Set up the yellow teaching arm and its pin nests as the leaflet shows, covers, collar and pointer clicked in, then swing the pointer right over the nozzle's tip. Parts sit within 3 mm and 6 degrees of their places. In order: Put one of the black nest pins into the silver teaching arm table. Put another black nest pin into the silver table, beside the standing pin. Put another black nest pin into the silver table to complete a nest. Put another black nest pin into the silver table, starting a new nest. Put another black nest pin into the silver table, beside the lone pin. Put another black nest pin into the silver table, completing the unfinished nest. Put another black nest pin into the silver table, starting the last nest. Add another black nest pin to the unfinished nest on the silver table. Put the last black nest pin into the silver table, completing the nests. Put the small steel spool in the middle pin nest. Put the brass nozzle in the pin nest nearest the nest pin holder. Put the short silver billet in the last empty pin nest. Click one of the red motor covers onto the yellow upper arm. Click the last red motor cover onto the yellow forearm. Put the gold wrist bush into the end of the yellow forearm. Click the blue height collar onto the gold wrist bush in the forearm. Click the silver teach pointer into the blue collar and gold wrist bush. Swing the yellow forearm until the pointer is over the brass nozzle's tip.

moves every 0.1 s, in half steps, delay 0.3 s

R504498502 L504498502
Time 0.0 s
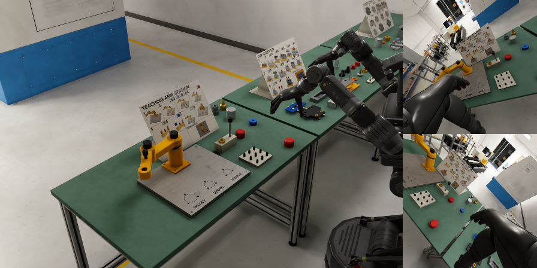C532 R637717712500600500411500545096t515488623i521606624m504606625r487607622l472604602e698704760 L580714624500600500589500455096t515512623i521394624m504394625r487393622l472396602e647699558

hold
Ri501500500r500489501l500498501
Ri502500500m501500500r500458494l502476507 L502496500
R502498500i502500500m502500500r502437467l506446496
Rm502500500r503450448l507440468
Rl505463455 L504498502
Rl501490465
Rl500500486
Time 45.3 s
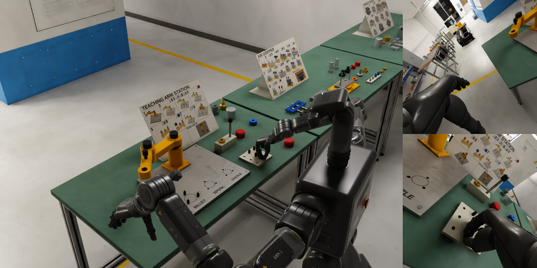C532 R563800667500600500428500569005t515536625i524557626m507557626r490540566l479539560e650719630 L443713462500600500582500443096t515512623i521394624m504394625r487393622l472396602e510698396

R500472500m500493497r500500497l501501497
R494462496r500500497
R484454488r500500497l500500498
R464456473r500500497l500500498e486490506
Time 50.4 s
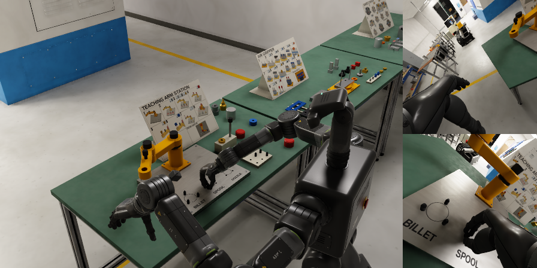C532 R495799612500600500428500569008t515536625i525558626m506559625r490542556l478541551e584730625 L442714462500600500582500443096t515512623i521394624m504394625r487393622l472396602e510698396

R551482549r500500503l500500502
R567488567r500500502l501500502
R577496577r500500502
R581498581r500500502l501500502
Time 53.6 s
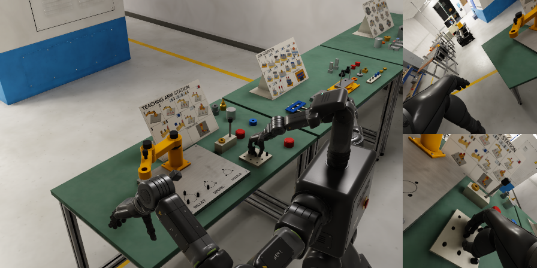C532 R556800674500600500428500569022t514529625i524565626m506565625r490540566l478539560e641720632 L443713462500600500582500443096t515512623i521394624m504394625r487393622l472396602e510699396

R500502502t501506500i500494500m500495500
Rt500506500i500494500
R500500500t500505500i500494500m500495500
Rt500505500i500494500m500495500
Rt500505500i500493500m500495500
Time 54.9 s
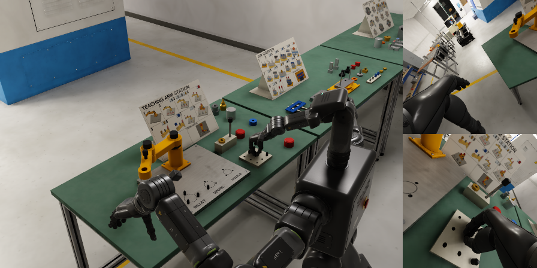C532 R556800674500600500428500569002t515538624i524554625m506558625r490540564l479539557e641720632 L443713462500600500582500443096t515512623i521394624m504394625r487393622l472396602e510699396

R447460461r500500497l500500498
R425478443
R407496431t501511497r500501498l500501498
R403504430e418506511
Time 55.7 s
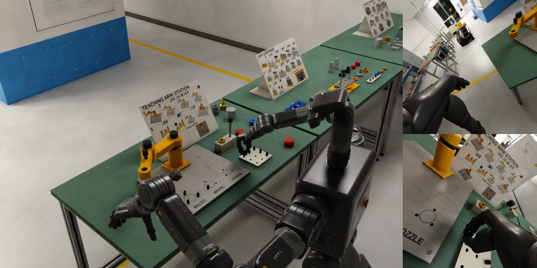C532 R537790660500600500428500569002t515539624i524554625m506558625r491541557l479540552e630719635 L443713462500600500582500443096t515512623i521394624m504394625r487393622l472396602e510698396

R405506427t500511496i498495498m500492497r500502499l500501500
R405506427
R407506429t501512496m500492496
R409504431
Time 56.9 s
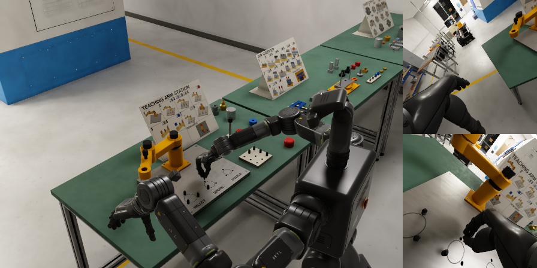C532 R491794626500600500428500569002t515539624i524554625m506558625r490543556l478542551e584726626 L442714462500600500582500443096t515512623i521394624m504394625r487393622l472396602e510698396

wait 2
R506498502
hold
Rt500512496
hold
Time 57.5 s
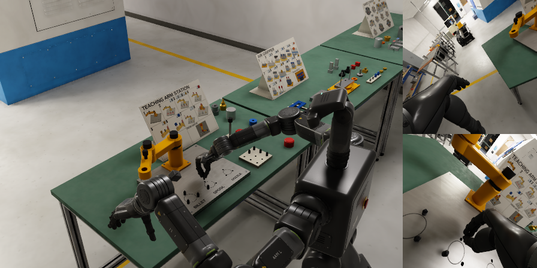C532 R490794626500600500428500569002t515539624i524554625m506558625r490543556l478542551e584726625 L442714462500600500582500443096t515512623i521394624m504394625r487393622l472396602e510698396

hold
R502500498
R502504496
R504508494
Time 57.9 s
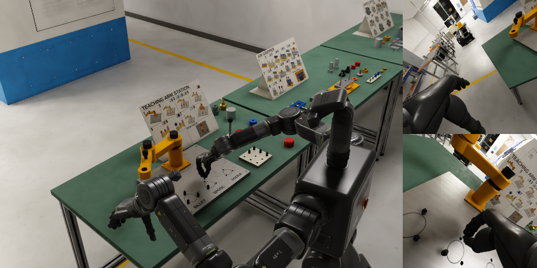C532 R491794626500600500428500569002t515539624i524554625m506558625r490543556l478542551e584726626 L442714462500600500582500443096t515512623i521394624m504394625r487393622l472396602e510698396

R504510496
R502510498t500513495m500491496
R502510500i499494498
R502510502
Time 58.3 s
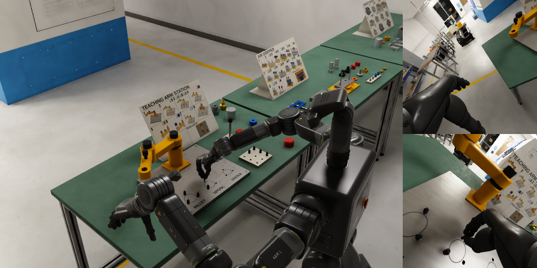C532 R491795625500600500428500569002t515539624i524554625m506558625r490543556l478542551e584727626 L442714462500600500582500443096t515512623i521394624m504394625r487393622l472396602e510698396

R502510502t500514495m500490495
R502512500
R502510500
R502510500
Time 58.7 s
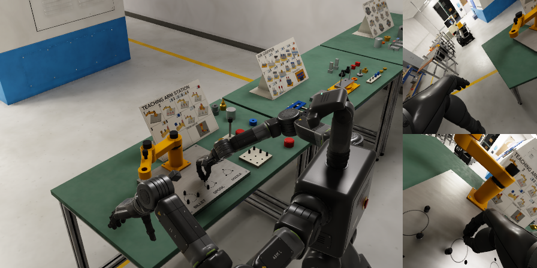C532 R491797625500600500428500569001t515539624i524553625m506558625r490543556l478542551e584728625 L442714462500600500582500443096t515512623i521394624m504394625r487393622l472396602e510698396

hold
hold
hold
R502500500t500507498i499498499m499495498
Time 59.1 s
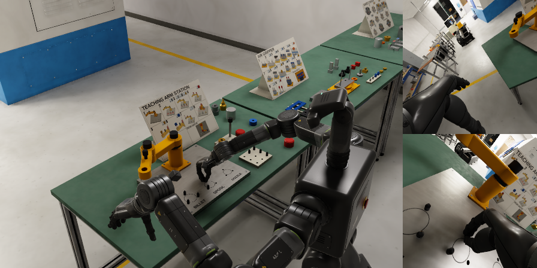C532 R491800625500600500428500569002t515539624i524553625m507558625r490543556l478542551e584729625 L442714462500600500582500443096t515512623i521394624m504394625r487393622l472396602e510698396

R502502500t500499500i500499500m500499500
Ri500501500m500501500
R502500502t500499500i500502500m501502500
R502494502t500499500i500503500m500503500
R502484502t500498500i500503500m500503500
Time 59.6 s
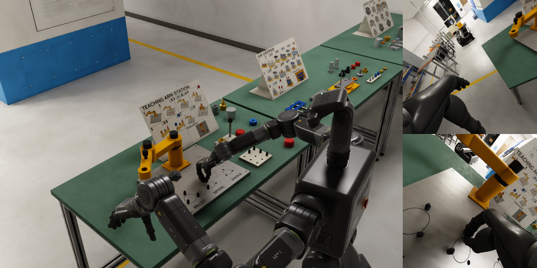C532 R491800625500600500428500569003t515538625i524553625m506558625r490543556l478542551e584729625 L442714462500600500582500443096t515512623i521394624m504394625r487393622l472396602e510698396

R502472502t500491500i500511500m500508500r500499504l501498502
R506464502t500493500m500506500l500499503
R518466514i500507500m499502500r500498507l501498505
R533470531500502500500r500500504l500499504
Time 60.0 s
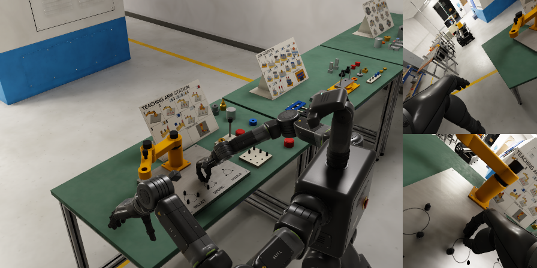C532 R491799625500600500428500569008t515535625i524556625m507561625r490543556l478542551e584729625 L442714462500600500582500443096t515512623i521394624m504394625r487393622l472396602e510698396

R557480555500504500500r500501503
R573488571500506500500i499500500r500500502l500500502
R585496583500506500500
R587498583498508500500l500500502
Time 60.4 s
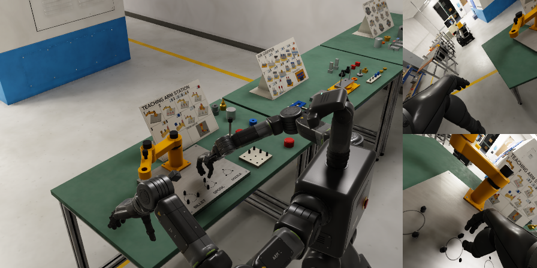C532 R494793627500600500428500570022t514529625i524565625m506566625r490541563l479540556e587726627 L442714462500600500582500443096t515512623i521394624m504394625r487393622l472396602e510698396

R587500583498508500500r500499501e578486519
R585500583500508500500
R585500583500508500500r500499501
R587500583500510500500l501499501
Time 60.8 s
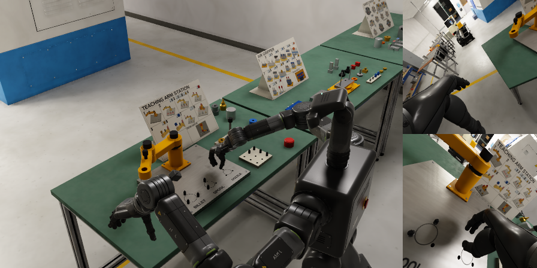C532 R509792642500600500431500573022t514529625i523566625m506565625r490541564l478540558e603724633 L442713462500600500582500443096t515512623i521394624m504394625r487393622l472396602e510698396

R587498585500510500500
R585498583500508500500
R585502583500508500500
R581504579500506500500
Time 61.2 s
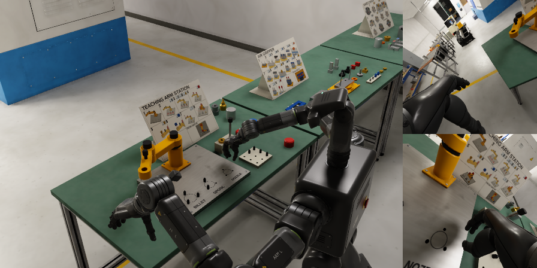C532 R526792659500600500436500577022t514529625i523565625m506565625r490540566l478539559e618721635 L442714462500600500582500443096t515512623i521394624m504394625r487393622l472396602e510698396

R567512565500504500500
R549520547500504500500
R524528524
R508530508
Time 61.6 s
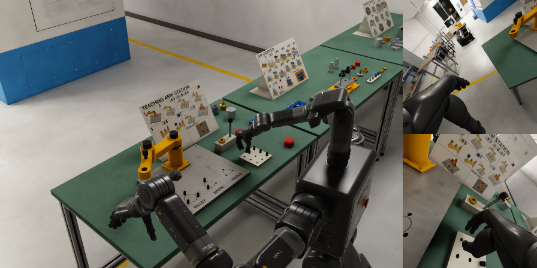C532 R542793675500600500440500580022t514529625i523565625m506565625r490540566l479539560e630720634 L443713462500600500582500443096t515512623i521394624m504394625r487393622l472396602e510698396

R500526500
R498518498
R500510500
hold
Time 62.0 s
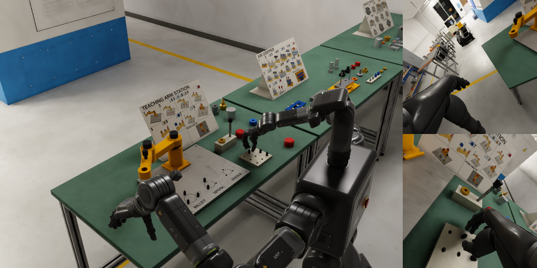C532 R549798681500600500441500581022t514529625i523565625m506565625r490540566l479539560e632722634 L443713462500600500582500443096t515512623i521394624m504394625r487393622l472396602e510698396

hold
hold
hold
hold
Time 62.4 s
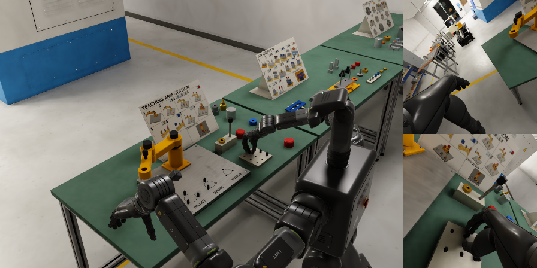C532 R549800681500600500441500581022t514529625i523565625m506565625r490540566l479539560e631723634 L443713462500600500582500443096t515512623i521394624m504394625r487393622l472396602e510698396

R498498498
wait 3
R500500500t501504500i500498500m500497500
R500502502t501506500i500495500m500495500
Rm500495500
Rt500505500i500495500m500495500
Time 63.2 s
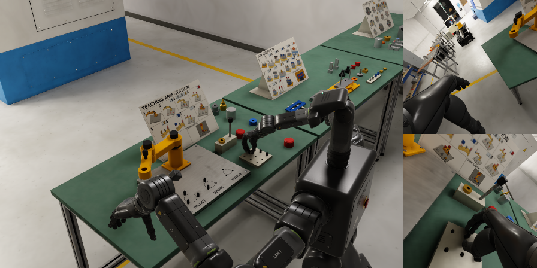C532 R548800681500600500441500581022t515529625i523565625m506565625r490540566l479539560e631723634 L443713462500600500582500443096t515512623i521394624m504394625r487393622l472396602e510698396

Rt500505500i500495500m500495500
Rt500505500i500495500m500495500
Rt500501500i500495500
Rt500502499i500498500m500498499
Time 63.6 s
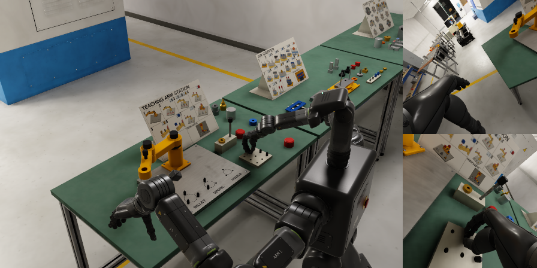C532 R548801681500600500441500581009t515535625i523560625m506559626r490540566l479539560e631723634 L443713462500600500582500443096t515512623i521394624m504394625r487393622l472396602e510698396

R502492500t500508497i500498499m500496498l500501499
R502486500t501515495i499496498m500494497r500500497l500500497
R500476500t501518494i498493497m500492496l501500497
R498470498r500500497l501500497
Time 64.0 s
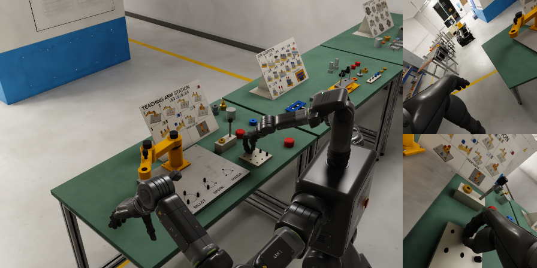C532 R548801681500600500441500581005t515536625i524556626m506557626r490540566l479539560e631723634 L443713462500600500582500443096t515512623i521394624m504394625r487393622l472396602e510698396

R494458490r500500497l501501497
R484452478t501515495m499491496r500500497
R467460455r500500497l500500498e488482504
R451476435r500500497l500500498
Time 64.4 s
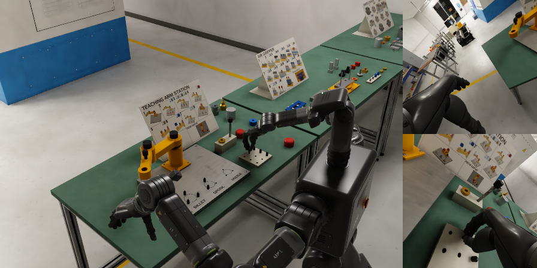C532 R548796681500600500441500581002t516539624i523556625m507557626r490540562l479539556e632722634 L443713462500600500582500443096t515512623i521394624m504394625r487393622l472396602e510698396

R437492417
R433502413
R433508413t500515494i499492497m500492496r499501499l500501498
R435506413
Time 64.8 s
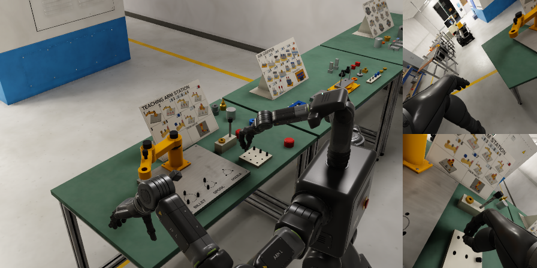C532 R541789671500600500441500581002t516539624i523556625m506556626r491540559l479540553e631719635 L443713462500600500582500443096t515512623i521394624m504394625r487393622l472396602e510699396

R433506409
R433508411i498493497r500501499l500501499
R433508411
R433506411
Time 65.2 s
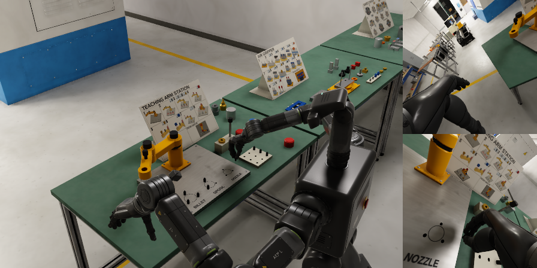C532 R528791654500600500441500581002t516539624i524556625m506556626r490540557l479541551e620721635 L443713462500600500582500443096t515512623i521394624m504394625r487393622l472396602e510698396

R435506411r500502499
R439506417e422506479
R451506433
R463502451
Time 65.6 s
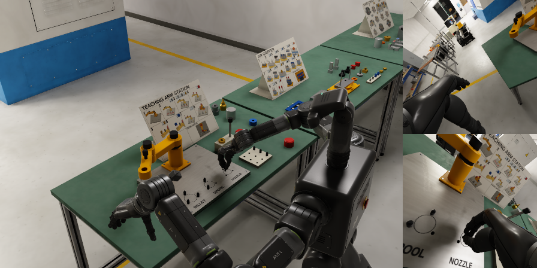C532 R514792636500600500441500581002t516539624i524556625m506556626r490541557l478542551e606724633 L442713462500600500582500443096t515512623i521394624m504394625r487393622l472396602e510699396

R480502472
R492500486
hold
R502498500
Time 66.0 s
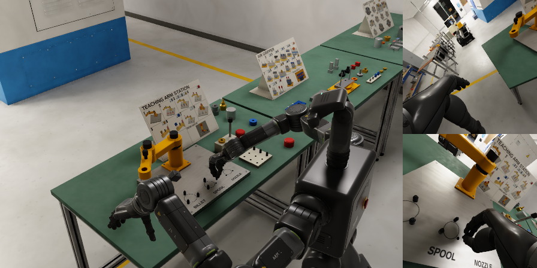C532 R504793623500600500441500581002t516539624i524556625m506556626r490543556l478542551e593725630 L442714462500600500582500443096t515512623i521394624m504394625r487393622l472396602e510698396

hold
hold
R502500500
R504504498
R504508498
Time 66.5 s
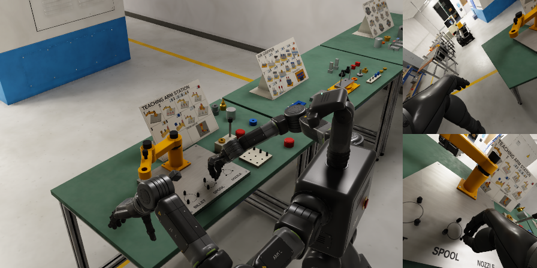C532 R504794622500600500441500581002t516539624i524556625m506556626r490543556l478542551e591725629 L442714462500600500582500443096t515512623i521394624m504394625r487393622l472396602e510698396

R504510498t499514495
R502512500
R502512500
R502512502
R502510502
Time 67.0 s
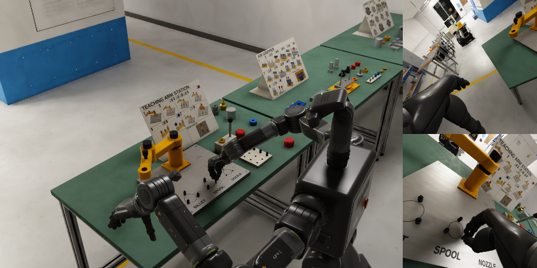C532 R504795622500600500441500581002t516539624i524556625m506557626r490543556l478542551e591726629 L442714462500600500582500443096t515512623i521394624m504394625r487393622l472396602e510698396

R502512502
R502510500
R502510500
hold
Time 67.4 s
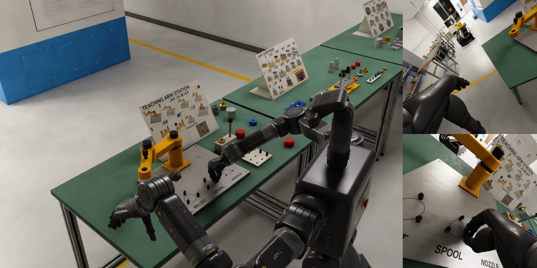C532 R504798622500600500441500581002t516539624i523556625m506557626r490543556l478542551e591728628 L442714462500600500582500443096t515512623i521394624m504394625r487393622l472396602e510698396

R502502502
hold
hold
Rt500510497i499496499m500494497
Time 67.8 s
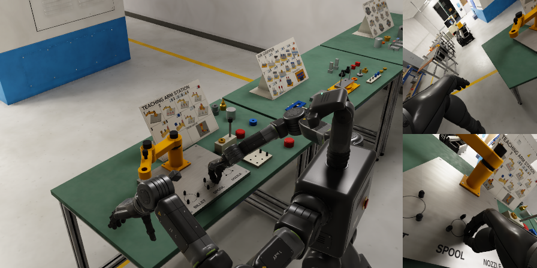C532 R504800622500600500441500581002t515539624i523556625m506556626r490543556l478542551e590728628 L442713462500600500582500443096t515512623i521394624m504394625r487393622l472396602e510698396

R502502502t500503499i500499499m500498499
Rt500499500i500501500m500501500
Rt500499500i500501500m500502500
R502494502t500499500i500502500m500502500
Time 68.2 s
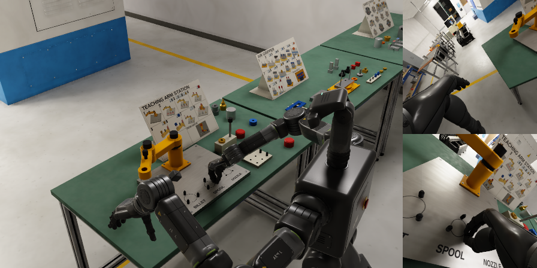C532 R504800622500600500441500581002t516539624i523556625m506556626r490543556l478542551e591729628 L442713462500600500582500443096t515512623i521394624m504394625r487393622l472396602e510698396

R502486500t500498500i500503500m500503500
R500472500t500494499i500507500m500506500r500499502l500499501
R502464502t500492499i500508500m500507500r500498504l500499503
R512452510500506500500i500505500m500505500r500499503l501498506
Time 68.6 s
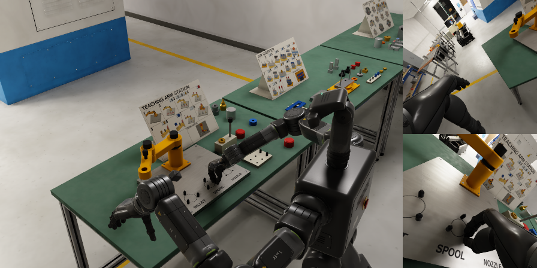C532 R504800622500600500441500581007t516536625i524558625m506558626r490543556l478542551e591729628 L442714462500600500582500443096t515512623i521394624m504394625r487393622l472396602e510698396

R526448520500512500500m500502500r500499506
R549456539500520500500
R571472557500526500500r500499505l500500502
R585488567500530500500r500500502l500500502
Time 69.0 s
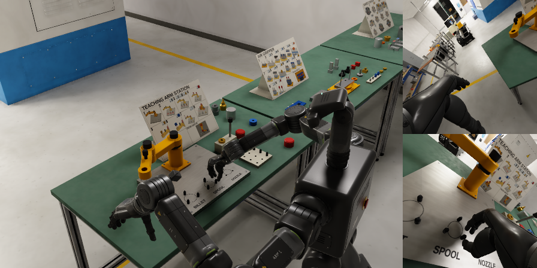C532 R504794622500600500442500582021t516529624i524565625m506565626r490541559l478540554e592726629 L442714462500600500582500443096t515512623i521394624m504394625r487393622l472396602e510698396

R589494571500532500500r500500502
R591498573500536498500l500500502
R589500571500538498500
R589500571500540500500
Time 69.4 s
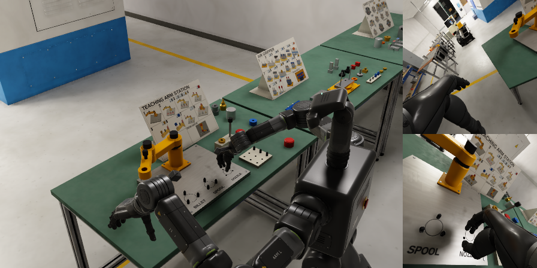C532 R516787632500600500456500590023t516528624i524565625m506566626r490540565l479539558e602722633 L442714462500600500582500443096t515512623i521394624m504394625r487393622l472396602e510698396

R589500571500542500500
R589500571500542500500
R589500573500540500500
R589500573500538500500
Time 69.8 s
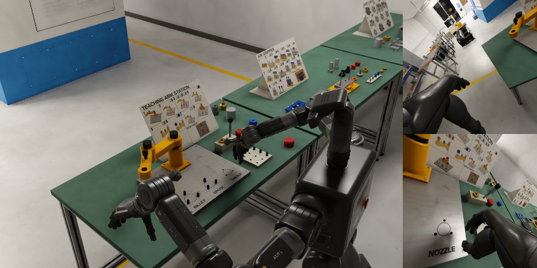C532 R534787646500600500480500598023t516528624i524565625m506566626r490540566l478539560e616721635 L442713462500600500582500443096t515512623i521394624m504394625r487393622l472396602e510699396

R589500573500536498500
R587508569500532498500
R581516565500530500500
R563534549500524500500
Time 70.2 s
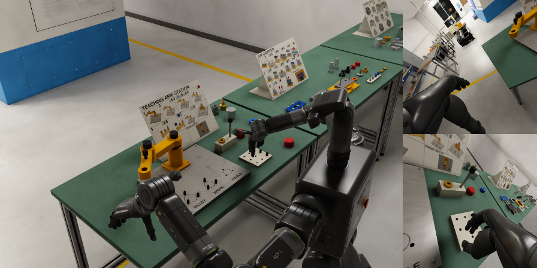C532 R551787660499600500508500600023t516528624i524565625m506566626r490540566l478539560e627721635 L443713462500600500582500443096t515512623i521394624m504394625r487393622l472396602e510699396

R539544531500518500500
R518548514e494508500
R506538506
R498526500
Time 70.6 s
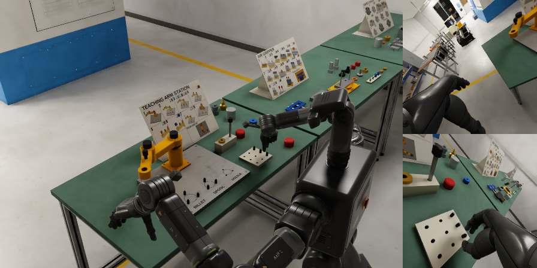C532 R567791672500600500528500596023t516528624i524565625m506566626r490540566l478539560e635721634 L443713462500600500582500443096t515512623i521394624m504394625r487393622l472396602e510699396

R500518500
R500508500
hold
R500500500
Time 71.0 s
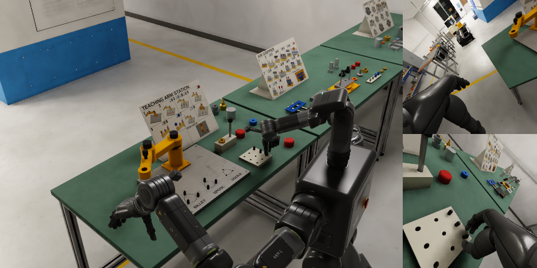C532 R569799674500600500532500595023t516528624i524565625m506566626r490540566l478539560e634722634 L443713462500600500582500443096t515512623i521394624m504394625r487393622l472396602e510699396

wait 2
R500500500500502500500t499503501i500496501m500495500
hold
R500502500t500504500i500495500m500494500
Rt500506500i500493500m500494500
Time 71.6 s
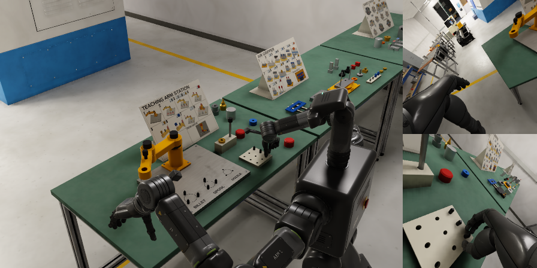C532 R569800674500600500532500595023t515528624i524565625m506566626r490540566l478539560e633723634 L443713462500600500582500443096t515512623i521394624m504394625r487393622l472396602e510699396

Ri500493500m500494500
Rt500505500i500494500m500494500
Rt500505500i500493500
Rt500504499i499496499m500498499
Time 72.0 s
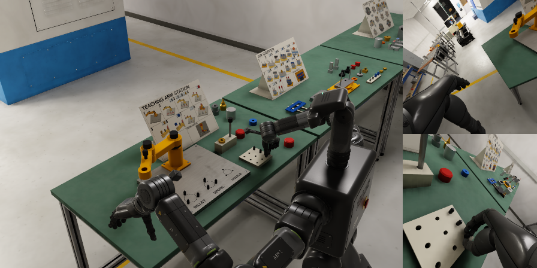C532 R569801674500600500533500595010t515533625i524558626m506558626r490540566l478539560e633723634 L443713462500600500582500443096t515512623i521394624m504394625r487393622l472396602e510699396

Rt501510496i498495497m500495496r500500498l501500498
R500498500t502516494i498493496m499492495r500500497
R500492500t501511496i499495498m499494497l501500497
R500484500t501509497r500500497
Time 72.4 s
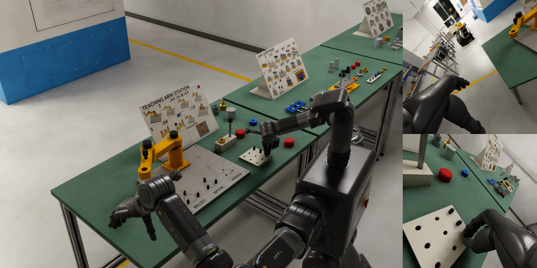C532 R569801674500600500533500595004t515535625i524554626m506555626r490540566l478539560e633723634 L443713462500600500582500443096t515512623i521394624m504394625r487393622l472396602e510699396

R500476500r500500497l501500498
R500470498500498500500r500500497l500500498
R492458492500488500500
R480452484500478500500r500500497l500500498
